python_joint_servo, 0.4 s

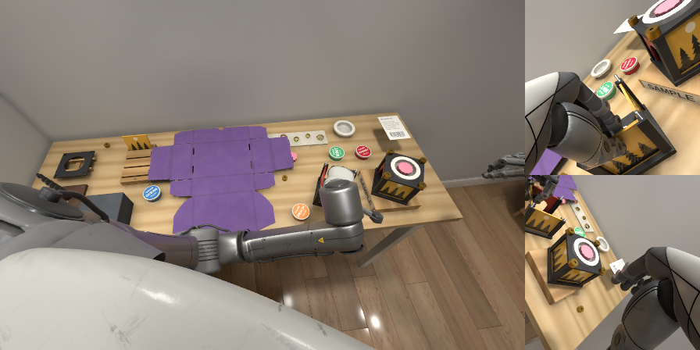R joints 14 48 3 120 67 -80 -29, 584 -375 1045, 25 -6 -97, 56 82 9, 104, tips 9 -10 133, 25 112 135, 7 113 135, -11 113 131. L joints 18 4 -55 104 -24 -90 62, 529 -30 887, 14 1 -99, -99 -8 -14, 0, tips 17 -43 134, 26 -59 136, 7 -58 135, -12 -47 60. Torso joints 824. Base. Head 24 56. Camera 119 26 1511, 51 23 -83, 40 -92 0
right.servo_j([0.249, 0.834, 0.049, 2.100, 1.164, -1.404, -0.507])
right.gripper.move(0.104)
right.move_thumb(0.009, -0.010, 0.133)
right.move_index(0.025, 0.112, 0.135)
right.move_middle(0.007, 0.113, 0.135)
right.move_ring(-0.011, 0.113, 0.131)
left.servo_j([0.312, 0.062, -0.958, 1.816, -0.418, -1.573, 1.086])
left.gripper.move(0.000)
left.move_thumb(0.017, -0.043, 0.134)
left.move_index(0.026, -0.059, 0.136)
left.move_middle(0.007, -0.058, 0.135)
left.move_ring(-0.012, -0.047, 0.060)
torso.move(0.824)
base.move(0.000, 0.000, 0.000)
head.move(0.415, 0.977)

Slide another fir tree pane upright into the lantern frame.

left.gripper.move(0.007)
left.move_thumb(0.017, -0.038, 0.135)
left.move_index(0.026, -0.063, 0.136)
left.move_middle(0.007, -0.063, 0.135)
head.move(0.413, 0.977)
